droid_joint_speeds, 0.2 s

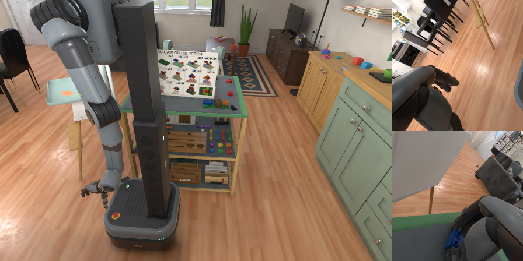R joints -16 82 -68 69 110 24 19, 111 -736 826, 0 0 -100, 71 -71 0, 26, tips 16 24 123, 25 66 125, 6 66 124, -13 41 59. L joints -28 23 -46 55 42 30 -40, 112 261 615, 20 14 -97, -85 52 -9, 96, tips 17 13 122, 29 -106 123, 6 -107 125, -18 -107 121. Torso joints 850. Base. Camera -387 907 1520, 4 -81 -59, -100 -7 2

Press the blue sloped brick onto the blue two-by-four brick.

[0.00, 0.00, 0.00, 0.00, 0.00, 0.00, 0.00, 0.89, 0.000, 0.000, 0.000, 0.000, 0.000, 0.000, 0.000, 0.000, 0.000, 0.000, 0.000, 0.000, 0.00, 0.00, 0.00, 0.00, 0.00, 0.00, 0.00, 0.00, 0.000, 0.000, 0.000, 0.000, 0.000, 0.000, 0.000, 0.000, 0.000, 0.000, 0.000, 0.000, 0.000, 0.000, 0.000, 0.00]
